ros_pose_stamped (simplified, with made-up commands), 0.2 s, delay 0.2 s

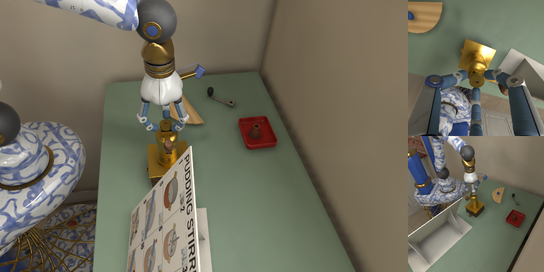R 358 -275 202, 0 -1 -100, -69 -72 0, 36, tips 0 -26 146, 22 13 147, -22 13 147. Base. Camera 83 -666 699, 48 45 -75, 72 -69 4
pose: {position: {x: 0.3579, y: -0.2747, z: 0.2019}, orientation: {x: 0.928, y: -0.373, z: 0.002, w: 0.003}}
gripper: {position: 0.0357}
thumb: {thumb_x: 0.0000, thumb_y: -0.0259, thumb_z: 0.1464}
index: {index_x: 0.0222, index_y: 0.0129, index_z: 0.1467}
middle: {middle_x: -0.0224, middle_y: 0.0132, middle_z: 0.1465}
base: {forward: 0.0000, left: 0.0000, turn_left: 0.000}

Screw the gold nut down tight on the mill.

pose: {position: {x: 0.3583, y: -0.2757, z: 0.2021}, orientation: {x: 0.996, y: 0.084, z: 0.003, w: 0.003}}
gripper: {position: 0.0359}
thumb: {thumb_x: 0.0000, thumb_y: -0.0257, thumb_z: 0.1462}
index: {index_x: 0.0220, index_y: 0.0128, index_z: 0.1467}
middle: {middle_x: -0.0218, middle_y: 0.0131, middle_z: 0.1465}
base: {forward: -0.0001, left: 0.0000, turn_left: 0.000}
